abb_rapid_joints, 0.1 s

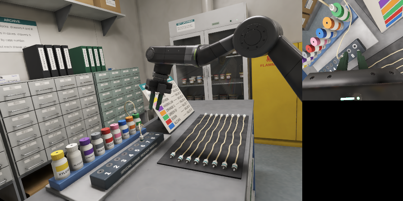R joints 11 48 33 13 84 26, 754 -154 173, 29 16 -94, -56 -77 -30, 23. Torso joints 339. Base. Camera 331 519 356, 53 -82 -19, -85 -52 -13
MoveAbsJ [11.2,48.2,33.1,12.5,83.9,26.5], vmax, fine, tool0;
g_MoveTo 23.3;
Set_torso [339.0];
Set_base [0.0,0.0,0.0];

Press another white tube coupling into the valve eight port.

MoveAbsJ [12.0,47.6,34.7,15.9,88.3,32.8], vmax, fine, tool0;
Set_base [-0.2,-0.2,0.0];
